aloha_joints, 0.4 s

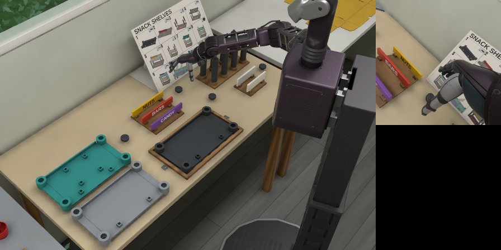R joints 43 56 -60 80 50 -31 38, 576 -311 131, 14 17 -98, 99 -7 13, 81, tips 13 -10 103, 18 89 104, 3 90 105, -11 90 102, -24 88 86. Torso joints 792. Base. Camera -23 1121 1405, 26 -65 -71, -93 -38 1
[0.745, 0.978, -1.053, 1.394, 0.867, -0.544, 0.670, 1.00, 0.013, -0.010, 0.103, 0.018, 0.089, 0.104, 0.003, 0.090, 0.105, -0.011, 0.090, 0.102, -0.024, 0.088, 0.086, 0.792, 0.000, 0.000, 0.000]

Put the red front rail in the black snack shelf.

[0.720, 0.639, -0.918, 1.163, 0.689, -0.629, 0.822, 1.00, 0.013, -0.010, 0.103, 0.018, 0.089, 0.104, 0.003, 0.090, 0.105, -0.011, 0.090, 0.102, -0.024, 0.088, 0.086, 0.793, 0.000, 0.000, 0.000]
